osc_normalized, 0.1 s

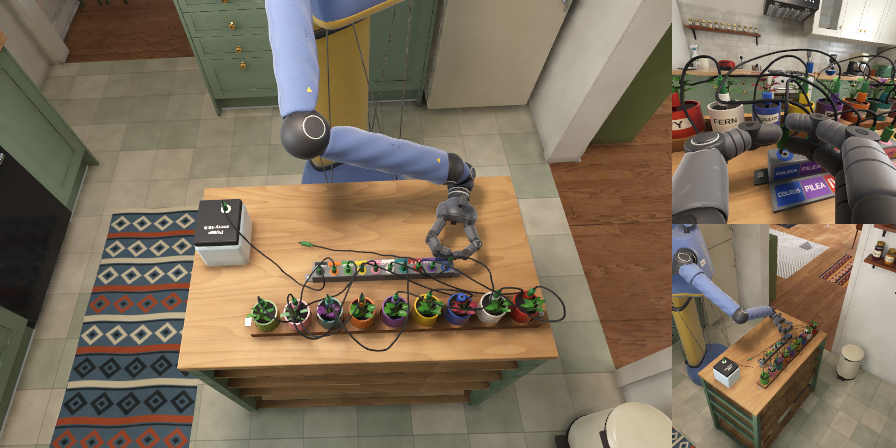R 888 -240 970, 71 -70 -10, -70 -71 0, 3, tips 0 -14 158, 15 10 160, -15 13 160. Base. Camera 1198 -736 2071, -45 23 -87, 52 85 -4

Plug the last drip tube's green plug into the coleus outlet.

[0.006, -0.011, -0.005, -0.020, -0.023, 0.000, 1.00, 0.000, 0.000, 0.006, 0.000, 0.000, 0.000, 0.000, 0.000, 0.006, 0.000, 0.000, 0.000]
